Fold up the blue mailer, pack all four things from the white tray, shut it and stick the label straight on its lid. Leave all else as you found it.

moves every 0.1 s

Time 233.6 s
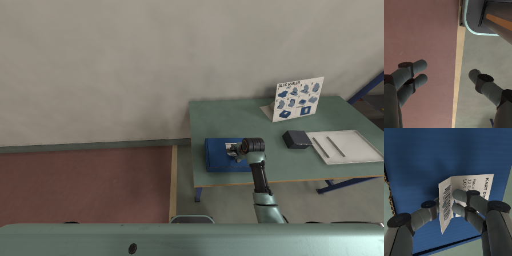C551 R567672339497596529492471595012t500486644i512516645m488514646e571630244 L435722181500597476600500501060t500539645i512462647m488462647e436592167 E500552

R500502504480500498500t500487501
R501502502480500499500t500489502m500502501
R501502501480500499500
R501502502482500499500t500495501m500499500
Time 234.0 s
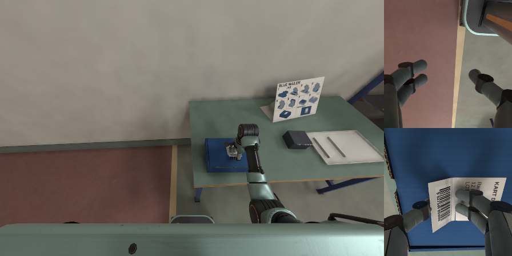C551 R567673339500600500492500600026t500475646i512518646m488517646e569627261 L435722181500597476600500501060t500539645i512462647m488462647e436592166 E500552

R501503502489500499500t500508498i500495499m500495499
R500504502t500517494i500491497m500491497
R500505501499500500500t500522492i500488496m500488496
Rt500517494m500491497
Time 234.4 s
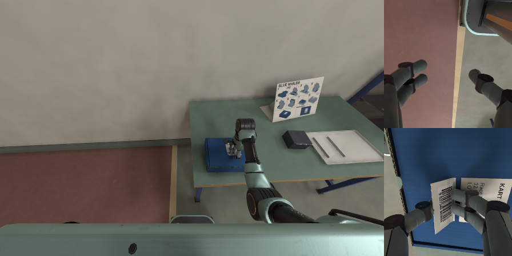C551 R567673340501599489492511599013t500482643i512512644m488511644e568624268 L435722181500597476600500501060t500539645i512462647m488462647e436592167 E500552

R500503504t500508499i500495499m500496499
Rt500498503i500498500m500498500
R500504500i500500501m500500501
R500504498t500497501i500501500m500500501
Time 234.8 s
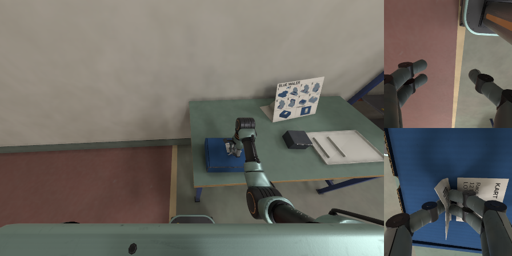C551 R567673341501599489491511599000t500492639i512508643m488508644e568624268 L435722181500597476600500501060t500539645i512462647m488462647e436592166 E500552

R500503497t500499500i500502500m500501500
Rt500497499i500503499m500502499
R500502497t500495500i500504500m500503499
R500501497t500493501i500505500m500505500
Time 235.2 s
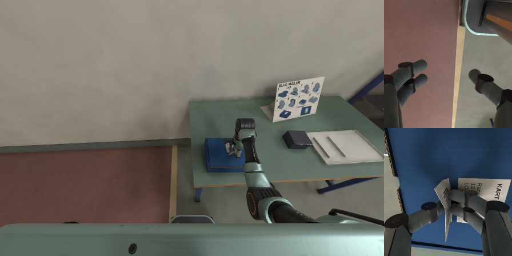C551 R567673340501599489491511599001t500492638i512511643m488510643e567624267 L435722181500597476600500501060t500539645i512462647m488462647e436591166 E500552

R500500497t500478506i500518503m500519503
Rt500467507i500524504m500532503
R500502497t500465506i500532503m500533503
Rt500485502i500525502m500529501
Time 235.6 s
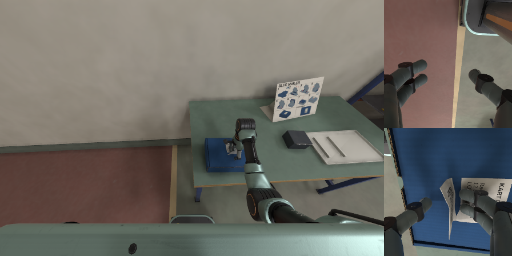C551 R567672339501599490491511599048t500463645i512527645m488529645e568625267 L435722181500597476600500501060t500539645i512462647m488462647e436592167 E500552

R501504500t500498501i500522501m500523501
R501504500i500517501m500519501
Ri500514501
R501505500m500511501
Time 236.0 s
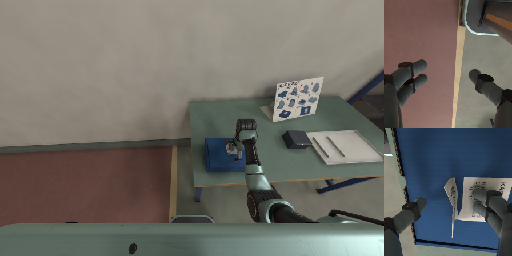C551 R567672339501600490491510599066t500461646i512543646m488544645e568625267 L435723181500597476600500501060t500539645i512462647m488462647e436592167 E500552

R500505501i500508501m500508501
R500505511i500506501m500506501
R499504521i500504502m500504502
R499504526i500502502m500502502
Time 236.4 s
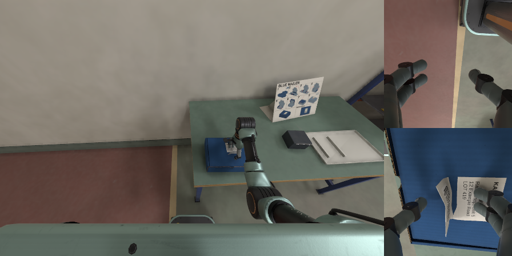C551 R567671343501600491492509599067t500461646i512544646m488545646e568624271 L435723181500597476600500501060t500539645i512462647m488462647e436592167 E500552

R499504524i500501501m500501501
R500505507i500502501m500502501
R501505489i500503501m500502501
R502505478i500502501m500501501
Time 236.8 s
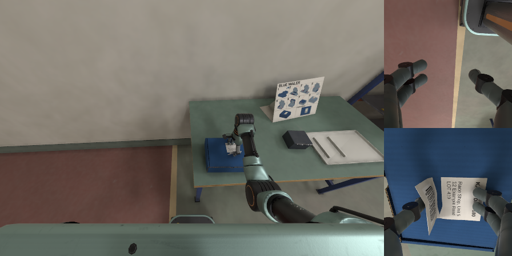C551 R567671346501600491491509599067t500461646i512545647m488546647e567622272 L435722181500597476600500501060t500539645i512462647m488462647e436592166 E500552

R502506475i500497500m500497500
R502506474i500494500m500494500
R502505474i500492500m500493500
R502505474i500491500m500492500
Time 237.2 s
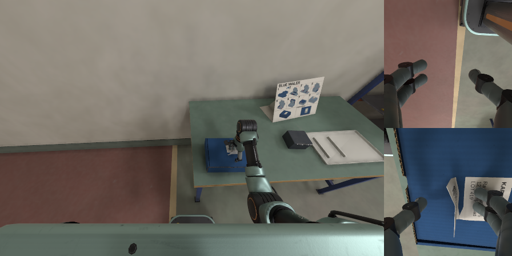C551 R568671336501600491491509599066t500461646i512544647m488543647e568626263 L435722181500597476600500501060t500539645i512462647m488462647e436592167 E500552

R502504475i500492500m500493500
R503504476i500493500m500493500
R503504476i500492500
R502504483i500492499m500493499
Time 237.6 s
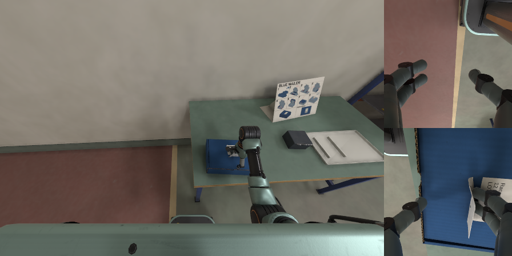C551 R568672327501600491491509599063t500461646i512541647m488541647e570629254 L435722181500597476600500501060t500539645i512462647m488462647e436591166 E500552

Ri500491499m500493499
Rm500493499
Ri500493500
Rt500504500i500497500m500498500
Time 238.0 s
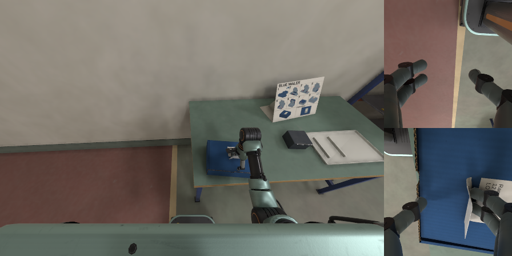C551 R568672326501600491492509599060t500461646i512538646m488537646e570629253 L435722181500597476600500501060t500539645i512462647m488462647e436591166 E500552

R501501500499500500500t500512500i500500501m500500501
R502500502500500500500t500512500
R501499505501502500500i500499500
R500498508502503500500t500501499i500495500m500495500
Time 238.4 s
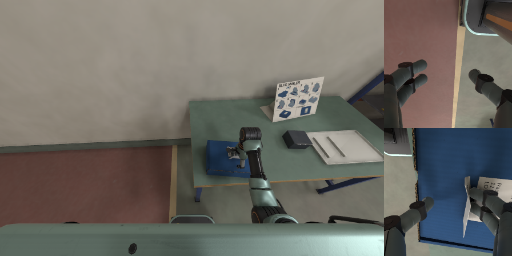C551 R569672327500600491493509599049t500472646i512538647m488537647e570629254 L435722181500597476600500501060t500539645i512462647m488462647e436592167 E500552

R499498509503504500500t500511496i500485498m500485498
R498498508504505500500t500519493i500479496m500479495
R497498507504505500500t500501501i500498500m500498500
R497498507503505500500t500495503i500498501m500498501
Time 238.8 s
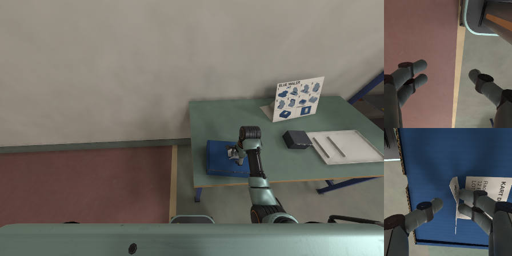C551 R568671330500600495498505600021t500484641i512523644m488522644e569628255 L435722181500597476600500501060t500539645i512462647m488462647e436591166 E500552

R497498508503506500500t500497502i500499501m500499501
R498499507503505500500t500510497i500490498m500490498
R499499504502503500500t500499500i500501500m500501500
R500499501501501500500t500495502i500501501m500502501
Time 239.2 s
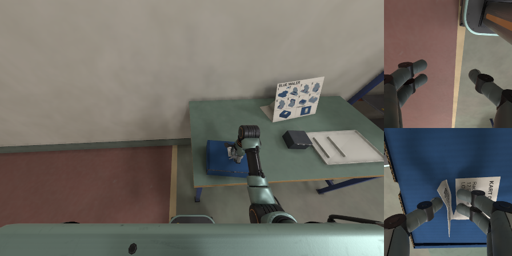C551 R567671333500600499506501600018t500484643i512520645m488519645e568628256 L435722181500597476600500501060t500539645i512462647m488462647e436591166 E500552

Rm500504502
Rt500496501
hold
R500500500
R501499499t500505500i500496500m500495500
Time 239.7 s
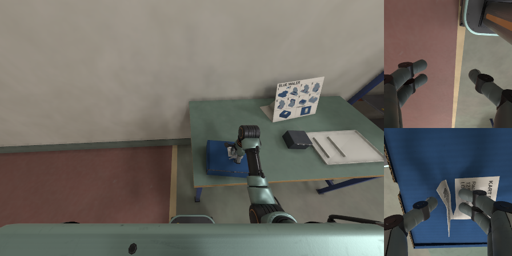C551 R567670333500600500506500600030t500476645i512523646m488523647e568628256 L435722181500597476600500501060t500539645i512462647m488462647e436591166 E500552

R503498499t500505500
R504497499i500496500m500495500
R503496499t500505500i500496500m500495500
R501496500i500496500m500495500
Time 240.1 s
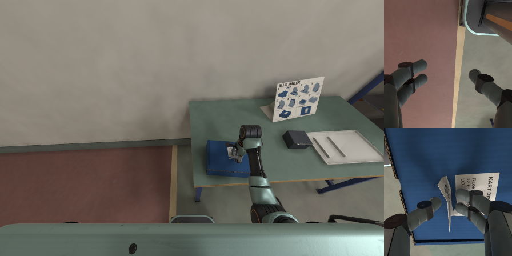C551 R568669333500600500506500600018t500483645i512518646m488517647e569628256 L435722181500597476600500501060t500539645i512462647m488462647e436591166 E500552

R500498500t500504500i500496500m500495500
Rt500505500i500496500m500495500
Ri500496500m500495500
Rt500505500i500496500m500495500
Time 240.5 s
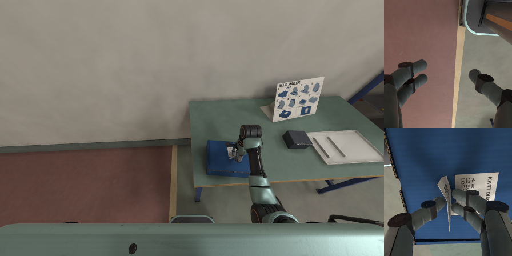C551 R568669333500600500506500600009t500487645i512514646m488512647e569628256 L435722181500597476600500501060t500539645i512462647m488462647e436591166 E500552

Rt500505500i500496500m500495500
Rt500505500i500496500m500494500
Rt500505500i500496500m500495500
Ri500495500m500499499
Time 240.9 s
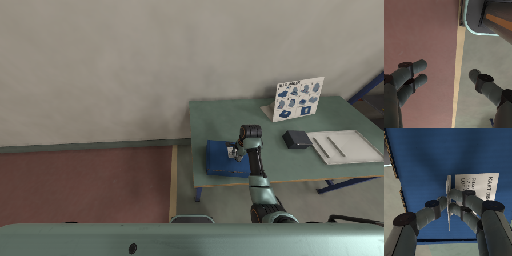C551 R568669333500600500506500600000t500492646i512510646m488508648e569628256 L435722181500597476600500501060t500539645i512462647m488462647e436592166 E500552

Ri500495500
Rt500501500i500500499m500496499
Rt500509495i500495497m500489496
Rt500515492i500490495m500485494
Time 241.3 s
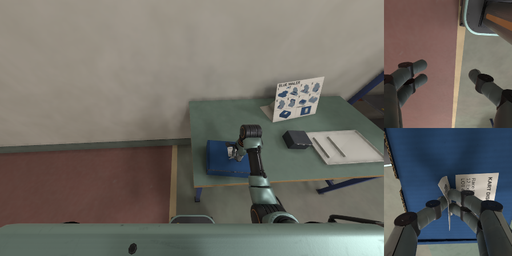C551 R568669333500600500506500600000t500493646i512507646m488508647e569628256 L435722181500597476600500501060t500539645i512462647m488462647e436592166 E500552

Rt500516491m500485493
Rt500517490i500489495m500483492
Rt500519489i500488494m500482491
Rt500520488i500486493m500481490
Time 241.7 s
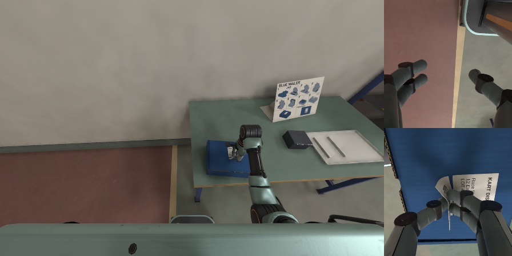C551 R568669333500600500506500600000t500495645i512506645m488507647e569628256 L435722181500597476600500501060t500539645i512462647m488462647e436591166 E500552

R501499498m500481491
Ri500487494
hold
hold
R501499498
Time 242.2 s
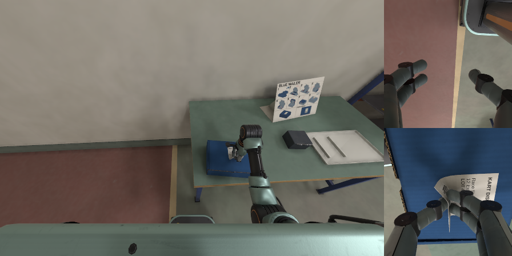C551 R568669333500600500506500600000t500495644i512506645m488507647e570628255 L435722181500597476600500501060t500539645i512462647m488462647e436591166 E500552

R501498498502500500500
R501498498503500500500
R501497497503501500500
R501497497502501499500
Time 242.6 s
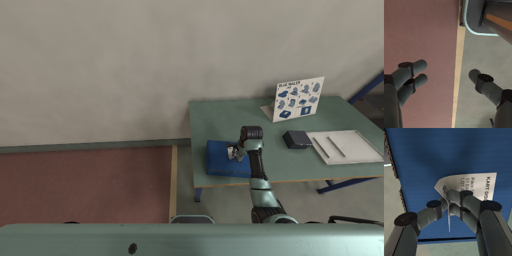C551 R568668333500600504506496600000t500495644i512506645m488507647e570629253 L435722181500597476600500501060t500539645i512462647m488462647e436591166 E500552

R501498497502500499500
R501498498502500500500
R501497498503500500500
R501497497503500500500
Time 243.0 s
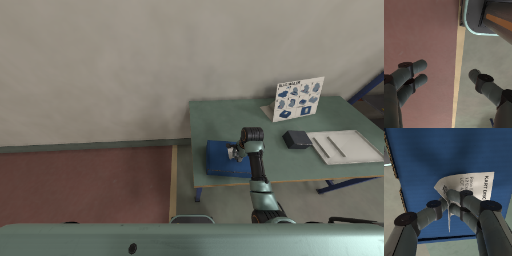C551 R568667332500600507506493600000t500495644i512506645m488507647e570629251 L435722181500597476600500501060t500539645i512462647m488462647e436591166 E500552

R501497497502501500500
R501497497502501500500
R501497497502500500500
R501498497502500500500
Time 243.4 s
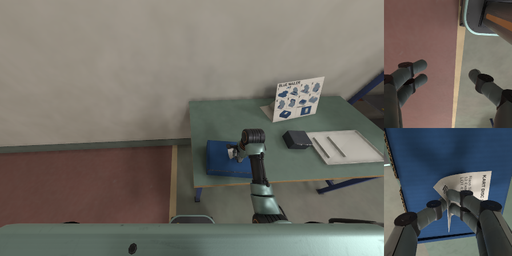C551 R568666332500599512506488599000t500495645i512506645m488507647e570630249 L435722181500597476600500501060t500539645i512462647m488462647e436591166 E500552

hold
hold
hold
R500499499500500500500
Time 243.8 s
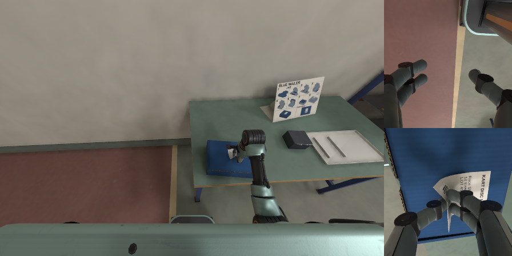C551 R568666332500599513506487599000t500495645i512506645m488507647e570630248 L435722181500597476600500501060t500539645i512462647m488462647e436591166 E500552

hold
hold
hold
R500499499500500500500
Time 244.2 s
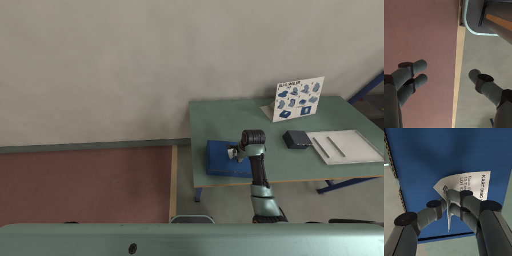C551 R568666332500599513506487599000t500495645i512506645m488507647e570630248 L435722181500597476600500501060t500539645i512462647m488462647e436591166 E500552

hold
R500499499
hold
Rt500514492i500491496m500486493
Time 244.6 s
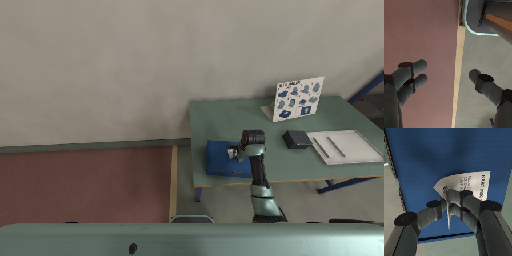C551 R568666332500599513505487599000t500495645i512506645m488507647e569630248 L435722181500597476600500501060t500539645i512462647m488462647e436591166 E500552

R501499499499501500500t500504498i500497499m500496498
R501499498t500499500i500501500m500501500
Rt500498500i500502500m500502500
Rt500497500i500504500m500503500
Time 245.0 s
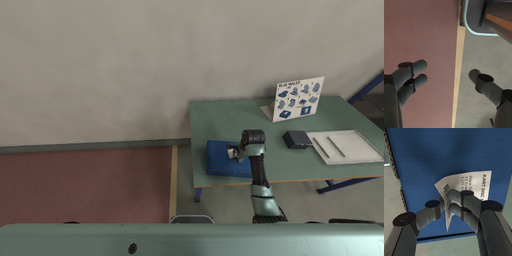C551 R568666332501599513506487599000t500492645i512507645m488508647e570630248 L435722181500597476600500501060t500539645i512462647m488462647e436591166 E500552

Rt500495500i500505500m500505500
R501500500499500500500t500485500i500514501m500513500
Rt500476500i500521501m500519500
R501499501498500500500t500469499i500526501m500524500
